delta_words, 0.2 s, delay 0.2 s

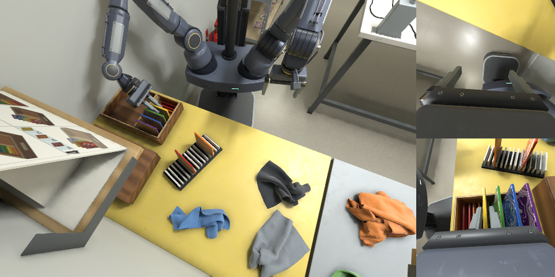R -250 711 475, 62 73 -29, -42 0 -91, 16. L 254 629 481, 0 100 0, -99 0 16, 110. Base. Camera 801, -4 91 42, 100 4 0

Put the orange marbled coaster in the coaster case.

R up 13 near 1 tipaway 0 open 3 L right 0 tipaway 0
